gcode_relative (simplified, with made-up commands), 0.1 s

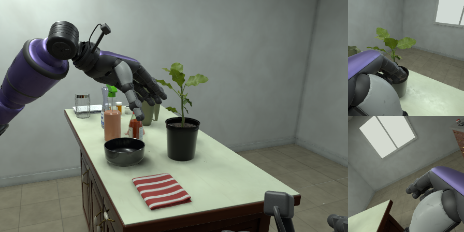R 637 -21 243, 21 91 -37, 97 -22 0, 168, tips 26 -18 216, 37 182 218, 7 183 219, -22 184 213, -49 181 180. L 621 602 315, 52 -34 -78, -65 -75 -10, 168, tips 26 19 216, 37 -182 218, 7 -183 219, -22 -184 213, -49 -181 180. Camera 286 -315 555, 40 87 -28, 91 -41 4

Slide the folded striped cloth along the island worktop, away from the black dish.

T2 G91 G1 X2.2 Y-3.1 Z-17.6 A4.3 B2.4 C-3.4 S168.0
